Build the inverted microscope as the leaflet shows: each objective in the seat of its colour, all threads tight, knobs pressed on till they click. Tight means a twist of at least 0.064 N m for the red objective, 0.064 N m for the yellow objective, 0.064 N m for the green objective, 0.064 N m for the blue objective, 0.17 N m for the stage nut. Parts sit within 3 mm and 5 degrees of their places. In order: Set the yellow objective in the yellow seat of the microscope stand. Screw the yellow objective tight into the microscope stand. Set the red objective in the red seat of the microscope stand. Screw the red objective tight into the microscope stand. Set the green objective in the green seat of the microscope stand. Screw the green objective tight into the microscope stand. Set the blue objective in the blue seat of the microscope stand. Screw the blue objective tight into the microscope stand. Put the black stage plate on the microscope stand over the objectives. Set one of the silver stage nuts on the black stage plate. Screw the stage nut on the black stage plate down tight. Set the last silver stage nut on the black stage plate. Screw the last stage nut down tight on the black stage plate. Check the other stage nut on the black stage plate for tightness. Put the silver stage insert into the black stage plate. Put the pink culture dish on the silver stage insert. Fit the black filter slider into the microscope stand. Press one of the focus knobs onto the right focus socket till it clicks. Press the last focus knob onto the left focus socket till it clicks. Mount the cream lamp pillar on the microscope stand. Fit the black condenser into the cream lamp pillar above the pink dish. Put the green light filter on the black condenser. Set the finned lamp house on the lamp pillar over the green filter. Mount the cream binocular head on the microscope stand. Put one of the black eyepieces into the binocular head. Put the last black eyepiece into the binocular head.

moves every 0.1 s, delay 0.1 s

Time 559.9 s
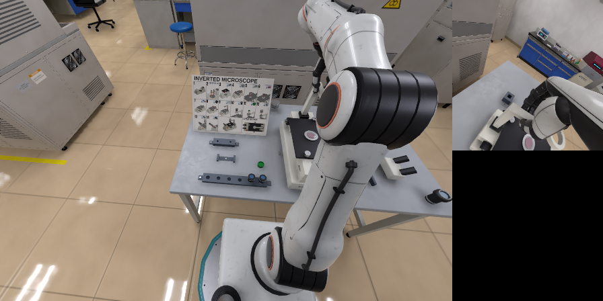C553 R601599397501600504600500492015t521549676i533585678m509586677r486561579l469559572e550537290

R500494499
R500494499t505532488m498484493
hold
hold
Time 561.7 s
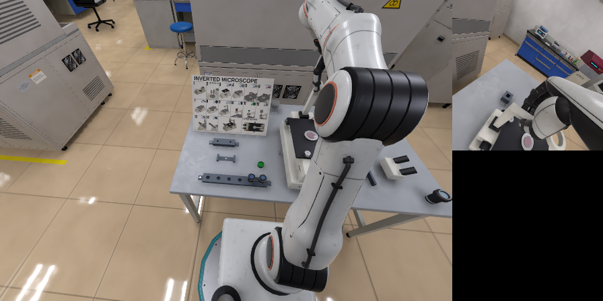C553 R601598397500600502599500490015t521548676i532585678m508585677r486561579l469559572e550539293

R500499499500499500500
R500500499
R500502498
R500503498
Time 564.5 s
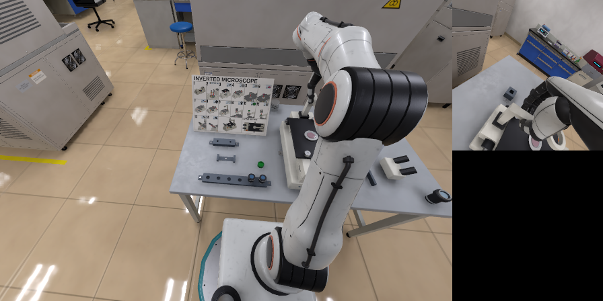C553 R602613397500600502600500491015t521548676i533585678m509585677r486561579l469559572e550539293

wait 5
R500499499t502520494i498489497m499491496
Rt500503499i500498499m500498499
Rt500499500i500501500m500501500
Rt500499500i500501500m500501500
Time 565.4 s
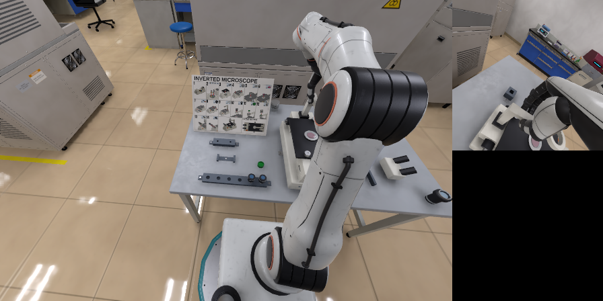C553 R602613397500600502600500491018t521546677i533585678m509586677r486561579l469559572e550539293

Rt500499500i500502500m500502500
Rt500498500i500502500m500502500
Rt501495500i500505500m500505500r500499502l501498503
Rm500504500r500499505l500498505
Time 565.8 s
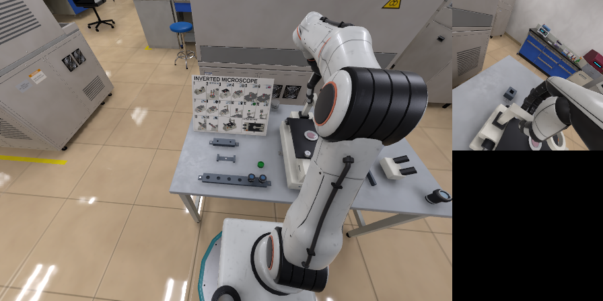C553 R602613397500600502600500491025t521543677i533589678m509590677r486560580l469559573e550539293

Rr500495507l501496506
Rr500498508l501498507
R500496499l501500505
R500489499r500501505l500501504
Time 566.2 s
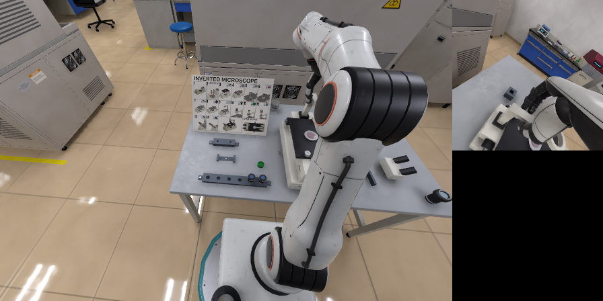C553 R602612397500600502600500491030t521540677i533592678m509592677r486557589l470555581e550539293

R500483498l500500503
R500482498r500500503
R500485499l501500502
hold
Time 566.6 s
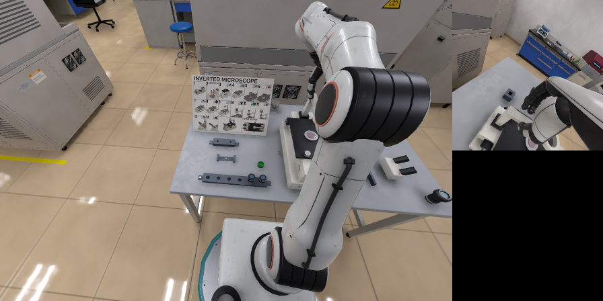C553 R601606397500600502600500491030t521540677i533592678m509592677r486558593l469555584e550538292

R500498499
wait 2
Ri500502500
Rt500490502i500513503m499492495
Rt499471503i496530504m498475473
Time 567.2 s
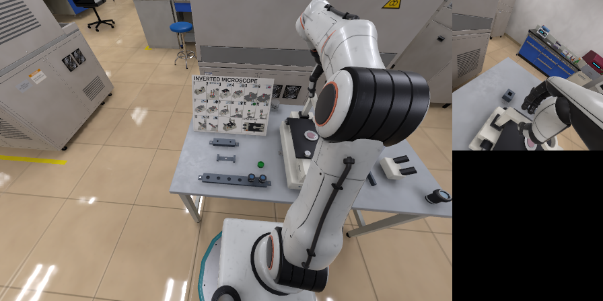C553 R601605397500600502600500491031t521540677i533593678m509592677r486558593l470556585e550538292

Rt500455500i492544500m499473451
Rt501462498i493540496m502485445
Rt501473495i492524494m502495461
Rt500487497m501499482
